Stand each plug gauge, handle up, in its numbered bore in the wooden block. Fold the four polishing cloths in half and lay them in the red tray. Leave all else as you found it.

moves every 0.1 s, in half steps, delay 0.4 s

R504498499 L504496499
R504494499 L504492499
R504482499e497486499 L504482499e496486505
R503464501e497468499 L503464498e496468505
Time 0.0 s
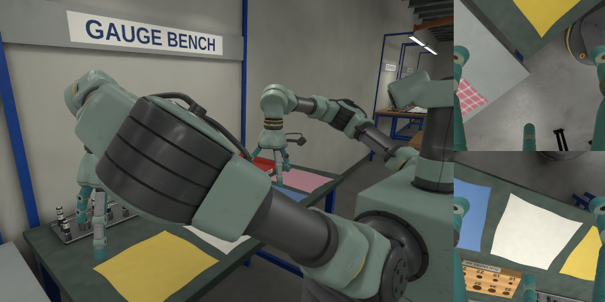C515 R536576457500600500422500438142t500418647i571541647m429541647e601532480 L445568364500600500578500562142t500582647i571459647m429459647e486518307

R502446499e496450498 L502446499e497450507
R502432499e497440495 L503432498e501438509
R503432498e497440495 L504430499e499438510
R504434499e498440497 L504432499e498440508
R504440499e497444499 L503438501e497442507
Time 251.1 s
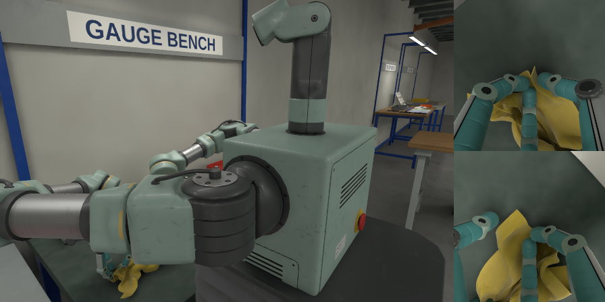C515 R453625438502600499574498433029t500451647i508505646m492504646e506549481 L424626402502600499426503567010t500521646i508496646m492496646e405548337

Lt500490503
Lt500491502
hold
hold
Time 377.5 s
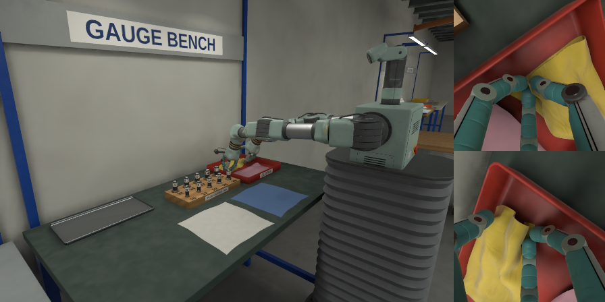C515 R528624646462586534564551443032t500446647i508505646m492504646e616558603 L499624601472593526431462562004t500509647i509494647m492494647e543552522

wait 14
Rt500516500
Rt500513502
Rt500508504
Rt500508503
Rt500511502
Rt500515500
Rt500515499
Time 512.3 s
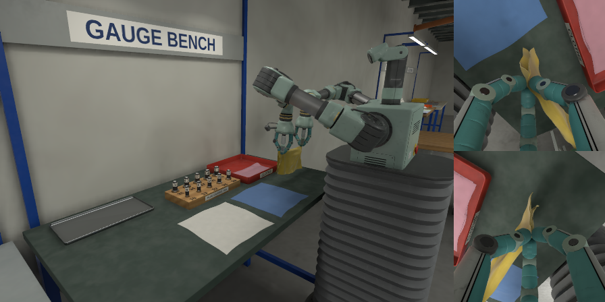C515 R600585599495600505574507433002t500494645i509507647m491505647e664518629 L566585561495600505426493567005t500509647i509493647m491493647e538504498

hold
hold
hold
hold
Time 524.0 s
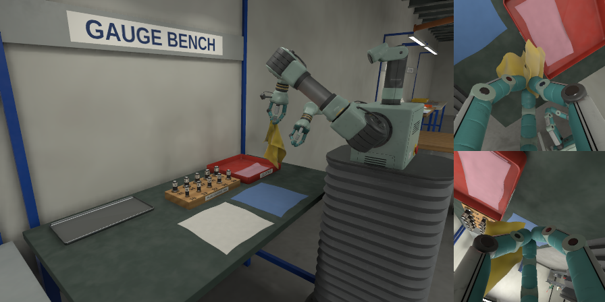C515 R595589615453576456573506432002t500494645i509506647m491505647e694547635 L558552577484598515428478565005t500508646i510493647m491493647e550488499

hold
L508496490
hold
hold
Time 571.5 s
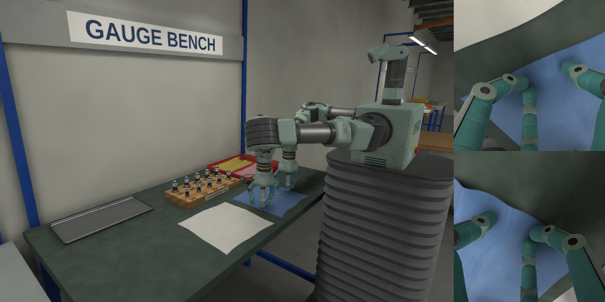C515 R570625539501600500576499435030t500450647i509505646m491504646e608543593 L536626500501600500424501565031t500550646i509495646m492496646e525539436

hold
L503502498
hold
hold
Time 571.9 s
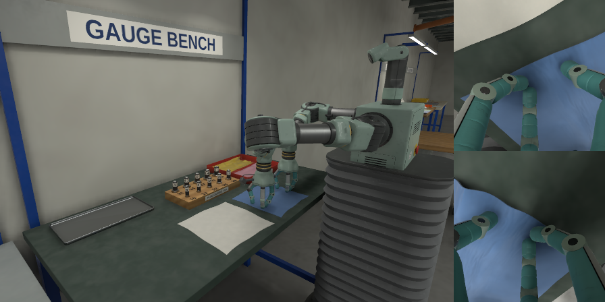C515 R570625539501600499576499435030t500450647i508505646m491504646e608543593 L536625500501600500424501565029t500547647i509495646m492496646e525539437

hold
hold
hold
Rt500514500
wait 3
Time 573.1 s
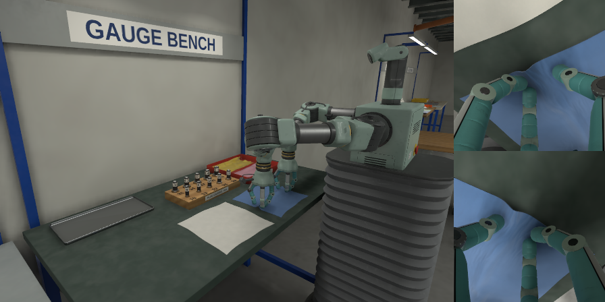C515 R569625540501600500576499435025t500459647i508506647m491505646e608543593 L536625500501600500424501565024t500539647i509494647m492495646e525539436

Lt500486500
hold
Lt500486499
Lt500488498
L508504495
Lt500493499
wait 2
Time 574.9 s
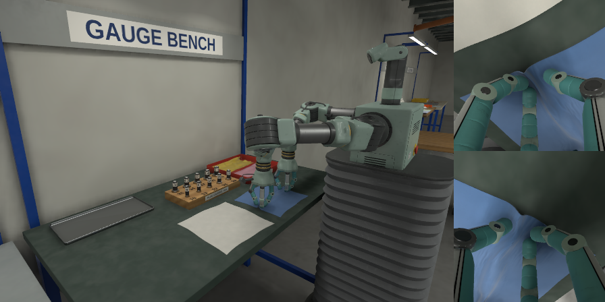C515 R569625540500600500576500435018t500469648i508505647m491505646e608542593 L535625500501600500424500565015t500528648i509495646m492495646e525539436

Lt500489500
hold
Lt500487499
Lt500486497
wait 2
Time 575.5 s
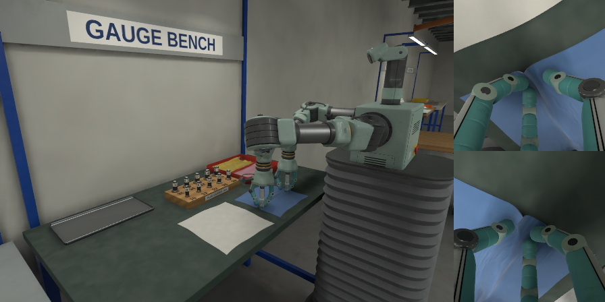C515 R569625540500600500576500435016t500471648i508505647m491505646e608542593 L535625501500600501424500565014t500526649i509495646m492495646e525539436

hold
hold
hold
Rt500511500
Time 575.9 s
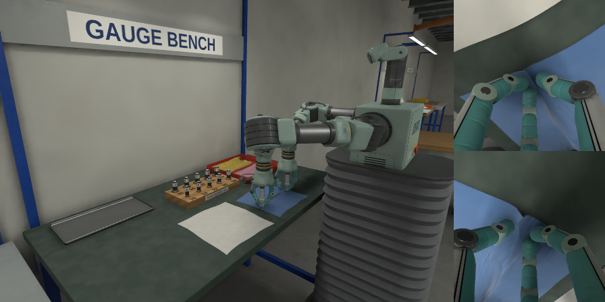C515 R569625540500600500576500435016t500471648i508505647m491505646e608542593 L535625500501600500424500565008t500517648i509495646m492495646e525539436

hold
Rt500512499
Rt500515497
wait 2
Rt500505499
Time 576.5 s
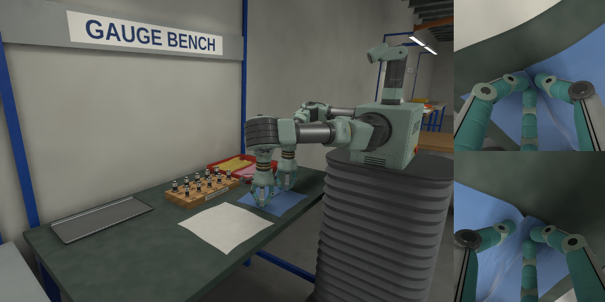C515 R569625540500600500576500435015t500473649i508505647m491505646e608542593 L535625500501600500424500565008t500516648i509495646m492495646e525539436

hold
hold
Lt500486495
hold
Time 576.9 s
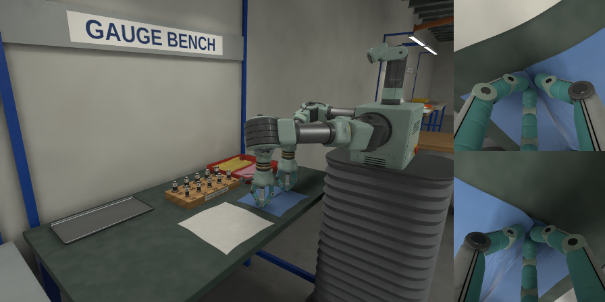C515 R569625540501600500576499435007t500485648i508505647m491505646e608542593 L536625500501600500424500565008t500516648i509495646m492495646e525539436

Lt500488496
hold
hold
hold
hold
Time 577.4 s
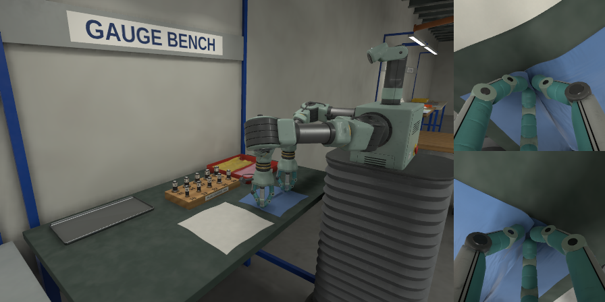C515 R569625540501600500576499435007t500485648i508505647m491505646e608542593 L536625500501600500424501565006t500512647i508494646m492494647e525539436

hold
hold
Rt500513496
hold
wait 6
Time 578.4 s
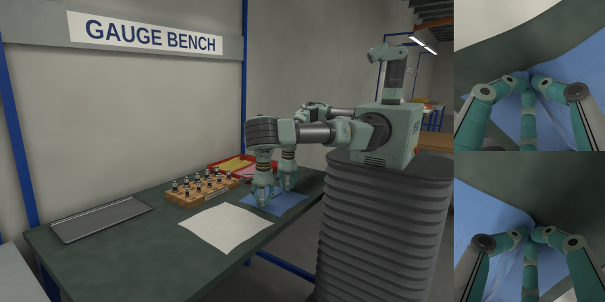C515 R569625540501600500576499435005t500490647i508506647m492507647e608542593 L536625500501600500424501565006t500511647i508493647m491494647e525539436

hold
R506498498 L507498496
R506494498 L507494496
R506486498 L505486497
R504480499 L503480498
R503474501 L503476501
R501474502 L501474502
R501472502 L501472502
R501470502 L501468502
R502460499 L503458501
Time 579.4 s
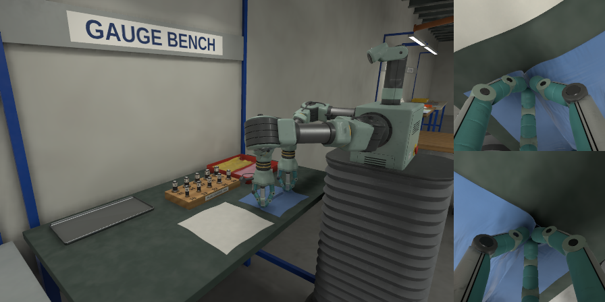C515 R569624539501600499576498435004t500491647i508507647m491507647e608542593 L536624500502600499424502565005t500509647i508493647m491493647e525538436

R502450499 L503450501e504474492
R502442499 L503440501501500502500e507470496
R503436501 L504436499
R504432499501500502500 L504432499
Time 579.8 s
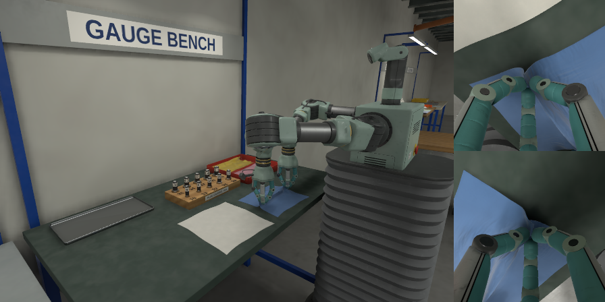C515 R569621539502600499576498435004t500492647i508507647m491507647e609539593 L536621500502600499424502565005t500509647i508492647m491493647e526536435

R503432501 L503432501
R506432501 L505432504
R507434507 L508432509499500503500
R515436519 L514434522
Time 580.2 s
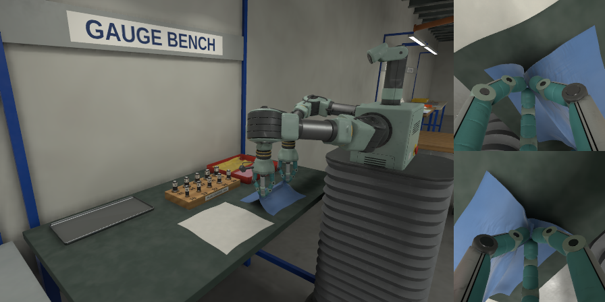C515 R569612539501600499576498435004t500492647i508507647m491507647e609533594 L536612500501600500424501565005t500509647i508492647m491493647e527532434

R521438532501502502500 L522438533502502503500
R530444545 L528444546501504502500
R535450553502504503500 L534450555501504502500
R537456560 L536456562501504502500e492462568
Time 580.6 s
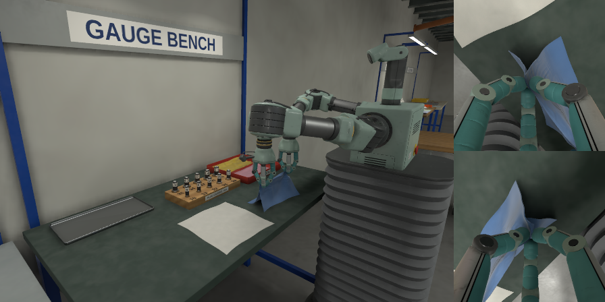C515 R569601540501600500576499435004t500492647i508507647m491507647e611526594 L536601501501600500424501565005t500509647i508492647m491493647e528528432

R537462564504504502500 L537462567e492466575
R536470570 L536472570504502502500e494468578
R538480573503502501500 L536480572e495476583
R536490577 L535490575504502502500
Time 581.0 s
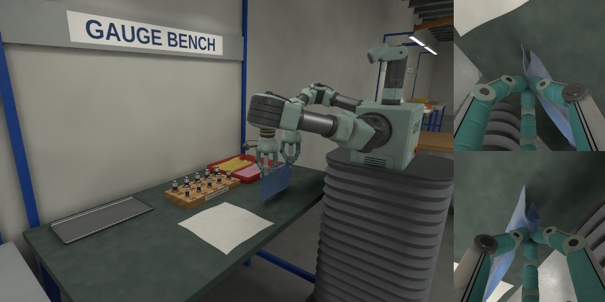C515 R573592546500600500575500434004t500492647i508507647m491507647e617519599 L539592507499600501425499566005t500509646i509492647m491493647e527522438

R536496577502500503500 L534496578
R534500578 L533500579502500503500
R534500578502500503500 L533500579
R534500578504500502500 L534500578502500503500
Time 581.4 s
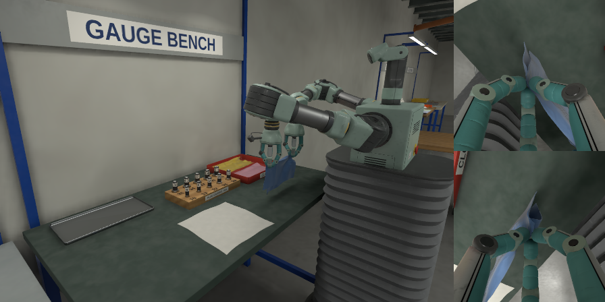C515 R578587556499600502574502433004t500492647i508507647m491507647e625515606 L545587518498600502426498567005t500508646i509492647m491493647e526517450

R536500577504500502500 L534500578504500502500
R534500573e561496534 L534500573504500502500
R532500567504500502500 L531500568504500502500
R527500559 L527498559
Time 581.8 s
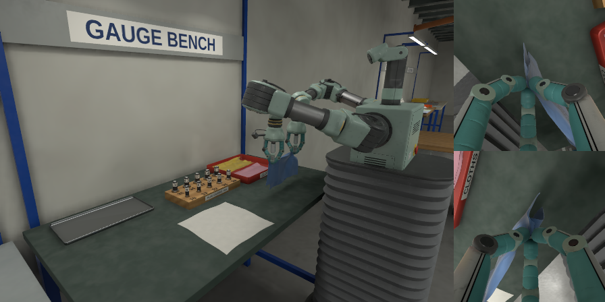C515 R583587569497600503574504433004t500492647i508507647m491507647e636515614 L549587530497600503426496567005t500508646i509492647m491493647e526515465

R522500548 L520498549
R516498535501500502500 L516498535501500502500
R512498521 L511498524
R508498512
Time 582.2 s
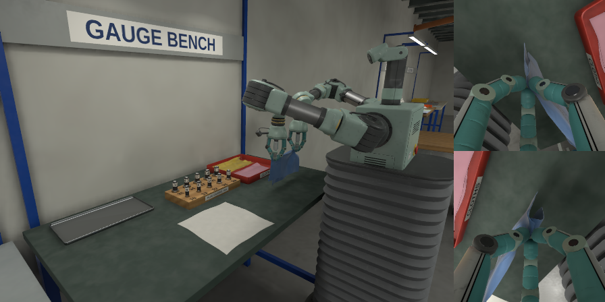C515 R588588580496600504574506433004t500492647i508507647m491507647e646514620 L554588541496600504426494567005t500508646i509492647m491493647e527514478

R505498504
hold
hold
hold
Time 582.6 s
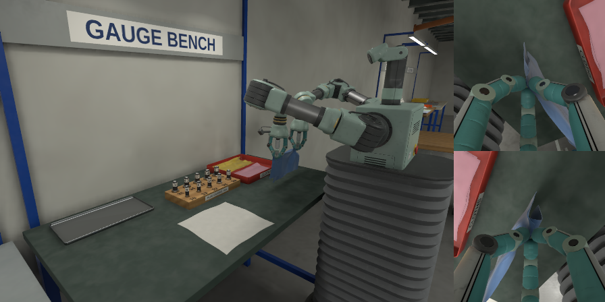C515 R591588588495600505574507433004t500492647i508507647m491507647e651514623 L557588550495600504426493567005t500508646i509492647m491493647e529514486

hold
hold
R501498497 L501498497
hold
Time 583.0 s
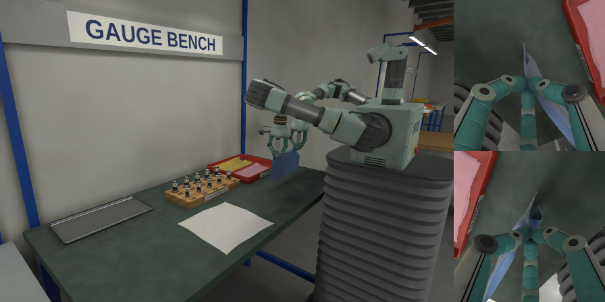C515 R591588589495600505574507433004t500492647i508507647m491507647e652515623 L557588551495600505426493567005t500508646i509492647m491493647e529514486

hold
hold
hold
hold
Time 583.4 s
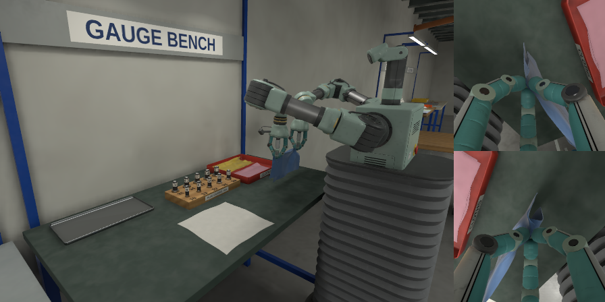C515 R591588589495600505574507433004t500492647i508507647m491507647e652514623 L557588551495600505426493567005t500508646i509492647m491493647e529514486

R497500502 L497500502501500502500
R491504508501500502500 L489504509
R479510519502500503500 L477510520505500504500
R468516528504500507500 L468516528505500504500
R461520535506500506500 L461520535506500506500
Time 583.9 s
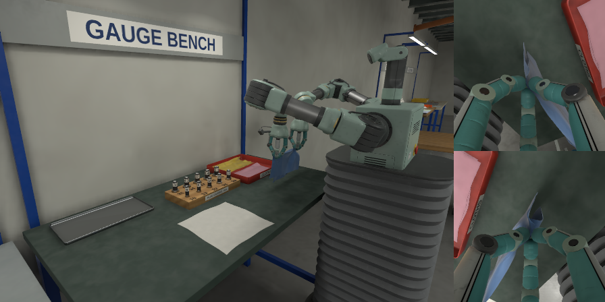C515 R591588589495600505574507433004t500492647i508507647m491507647e652515623 L557588550495600505426493567005t500508646i509492647m491493647e529514486

R458522537507500507500 L458524537506500506500
R456522539507500507500 L456522539507500507500
R456520539507500507500 L456520539507500507500
R459518536507500507500 L459516536505500508500
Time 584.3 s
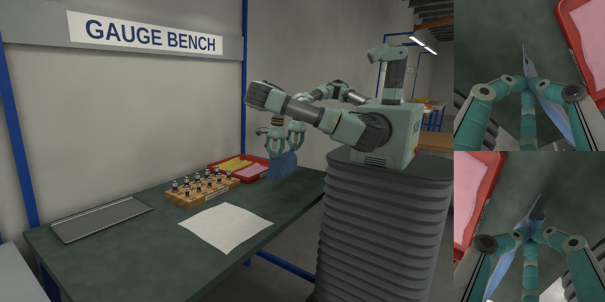C515 R587590592493600506574509433004t500492647i508507647m491507647e651516623 L553590554493600507426490567005t500508646i509492647m491493647e529516487

R463514534504500507500 L463514534504500507500
R464510533504500507500 L464510533504500507500
R466508532504500507500 L464508533506500506500
R466506532506500506500 L466508532506500506500
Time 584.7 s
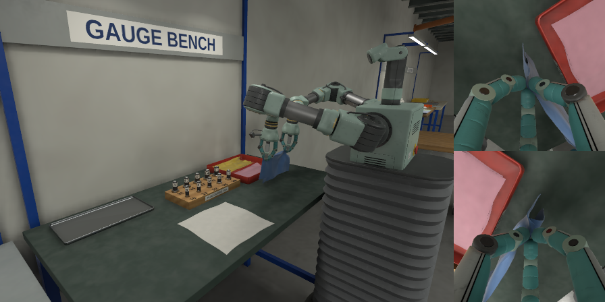C515 R580594598490599510574514434004t500492647i508507647m491507647e648519623 L546594560490599510427486566005t500508646i509492647m491493647e529519489

R466506532506500506500 L465506530506500506500
R465504530506500506500 L465504530506500506500
R466504532504500507500 L465502530506500506500
R468502531504500507500 L468502531506500506500
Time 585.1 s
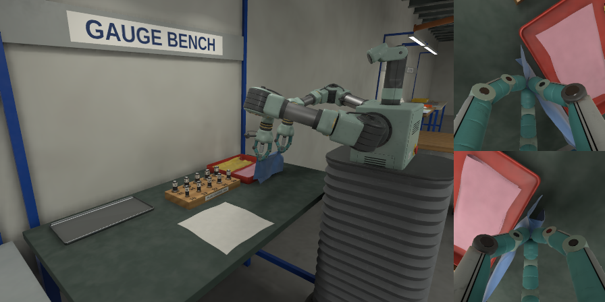C515 R574596604486598512573518434004t500492647i508507647m491507647e646521623 L540596566487598512427482566005t500507646i510493647m491493647e529521492

R468502531506500506500 L468502531505500508500
R468500528507500507500 L468500528505500508500
R468498528507500507500 L468498528505500508500
R468498528507500507500 L468498528507500507500
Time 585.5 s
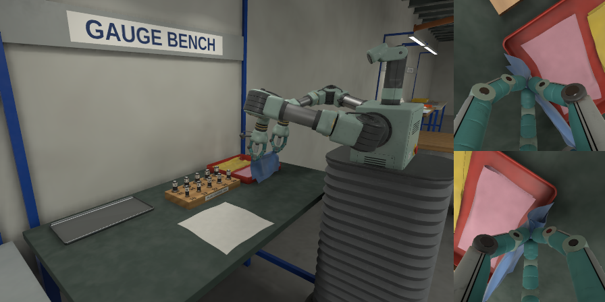C515 R568597609484598515573522435004t500492647i508507647m491507647e643523622 L534597571484598515428478566005t500507646i510493647m491493647e529523495

R469496530507500507500 L469498530507500507500
R468498528507500507500 L468498528507500507500
R468498528507500507500 L468496528507498507500
R470498527505500508500 L468498528507500507500
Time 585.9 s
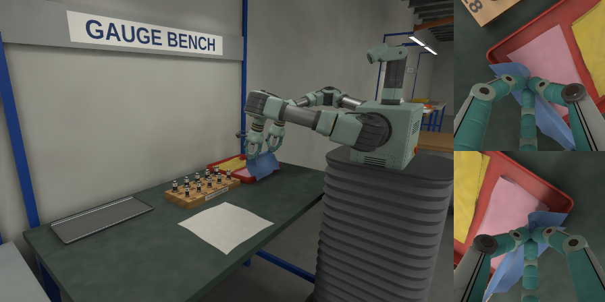C515 R562598614480596518572527436004t500492647i508507647m491507647e641524621 L528597576480596518429473565005t500507646i510493647m491493647e530524497

R471498529505500508500 L470498527507500507500
R470498527505500508500 L470498527507500507500
R472498526507500507500 L472498526507500507500
R472498526507500507500 L472498526507500507500
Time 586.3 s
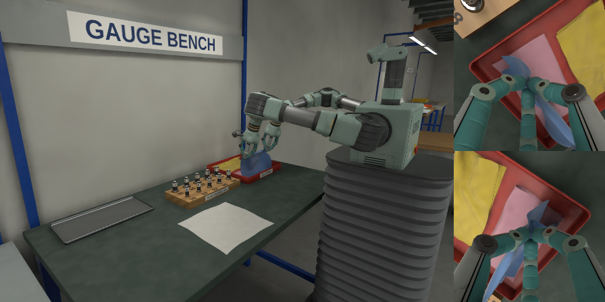C515 R557598619477595522571532437004t500492647i508507647m491507647e639526620 L522597581476595522430468563005t500507646i510493647m491493647e531526500

R473500525507500507500 L472500526506500506500
R473500525506500506500 L472500526506500506500
R473502525506500506500 L473500525505500508500
R473502525507500507500 L475502524505500508500
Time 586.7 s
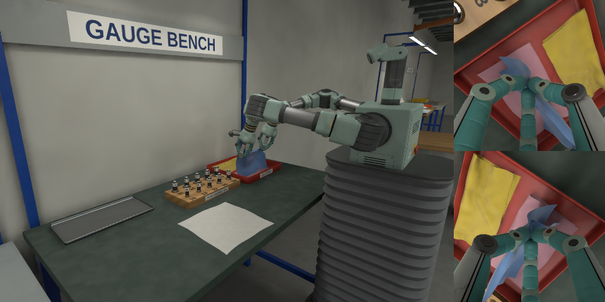C515 R552598624473593524569536438004t500492647i508507647m491507647e637527619 L518597586473593525431464562005t500507646i510493647m491493647e531527502

R475502524 L475502521505500508500
R477502523505500508500 L475504521506500506500
R477504523504500507500 L475504521506500506500
R477506520506500506500 L475506521506500506500
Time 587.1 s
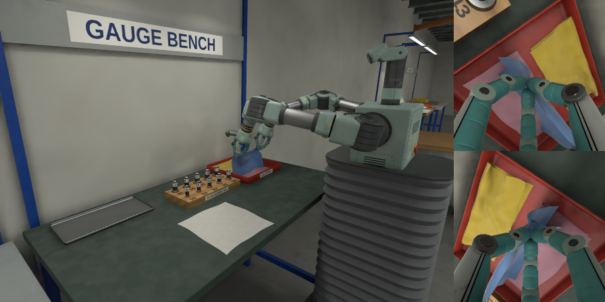C515 R546598629470591527568541439004t500492647i508507647m491507647e634529618 L512598591470591528432459561005t500507646i510493647m491493647e532529504

R477506520506500506500 L477506520506500506500
R479508519506500506500 L479508519506500506500
R482510519504500507500 L480510518506500506500
R482512517504500507500 L482510517504500507500
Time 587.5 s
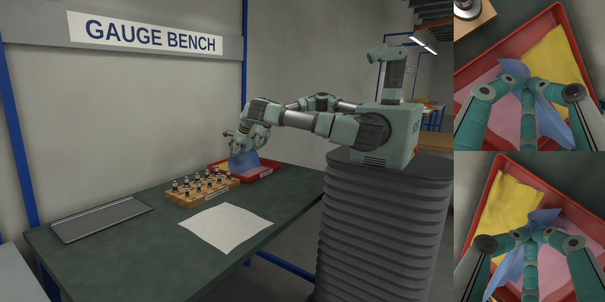C515 R542599633467589530567545440004t500492647i508507647m491507647e632532617 L508599595467589531434455560005t500507646i510493647m491493647e533532507

R484512515504500507500 L484512515504500507500
R485514514506500506500 L484514515504500507500
R485516514506500506500 L485516514506498506500
R485516514 L485516514
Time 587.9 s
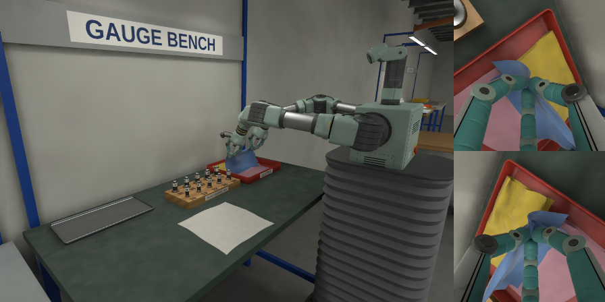C515 R538601636464588532565548442004t500492647i508507647m491507647e629535616 L504601598464587533435451558005t500507646i510493647m491493647e534535509

R485518514503500505500 L485518514505500504500
R486520512503500505500 L486520512503500505500
R488520510503500505500 L486520512503500505500
R489518509505500504500 L489518509503500505500
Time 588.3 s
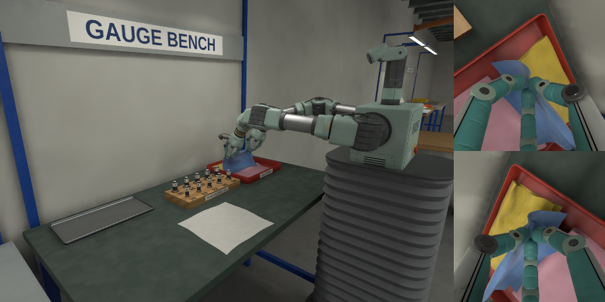C515 R536603639462586535564551443004t500492647i508507647m491507647e628538615 L501603601462586535437448557005t500507646i510493647m491493647e535538511

R491518508505500504500 L489518509505500504500
R492518510505500504500 L491518508505500504500
R491518508503500505500 L491518508505500504500
R491518508503500505500 L493520507503500505500
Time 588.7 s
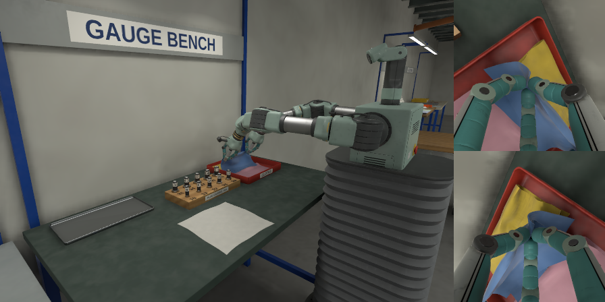C515 R532607641460584536563554444004t500492647i508507647m491507647e626542613 L498607604460584537438445556005t500507646i510493647m491493647e536541514

R493518507503500505500 L493518507503500505500
R494516506 L492516505
R496514505504500502500 L493514504502500503500
R498510504 L497508502
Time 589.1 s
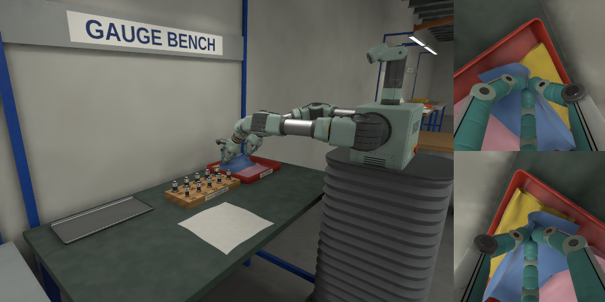C515 R530611643458582538561557445004t500492647i508507647m491507647e624545612 L496610605458582539439443555005t500507646i510493647m491493647e537545515

hold
hold
hold
R504496495
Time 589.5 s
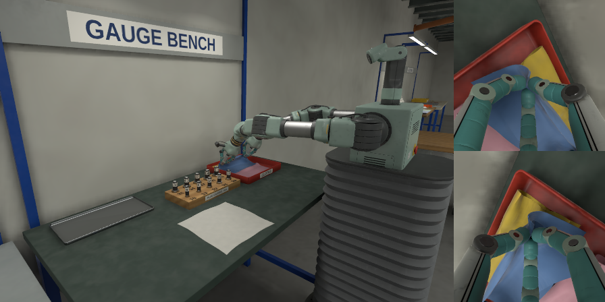C515 R529613644457581539560558446004t500492647i508507647m491507647e623548611 L494613607457581539440441554005t500507646i510493647m491493647e538548517

hold
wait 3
R505494497 L504496495
hold
hold
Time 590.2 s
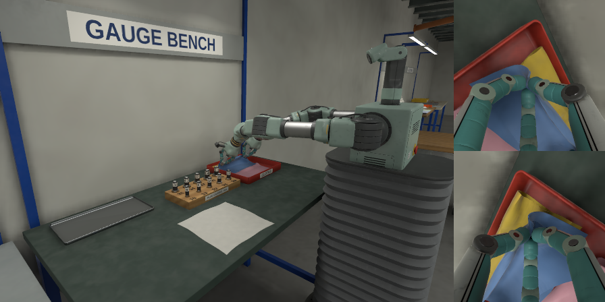C515 R528614645456581540560559446004t500492647i508507647m491507647e622549610 L494614607456580540440441554005t500507646i510493647m491493647e538549517

L505496497
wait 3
R507490496 L506490494499500498500
R510484493497500499500 L509482492
R512472490496500498500 L511470488498500497500
R516464487495500496500 L515462486497500495500
R519458485496500493500 L518458483496500493500
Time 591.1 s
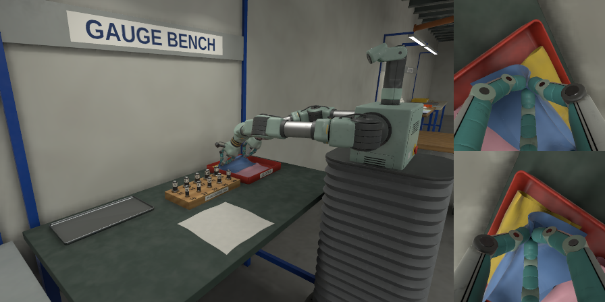C515 R529614645456581540560559446004t500492647i508507647m491507647e623549610 L494614607456580540440441554005t500507646i510493647m491493647e538549517

R521456484496500493500 L520456482494500494500
R521454484496500493500 L520454482494500494500
R520456482494500494500 L520456482494500494500
R521452481494500494500 L520454480494500494500
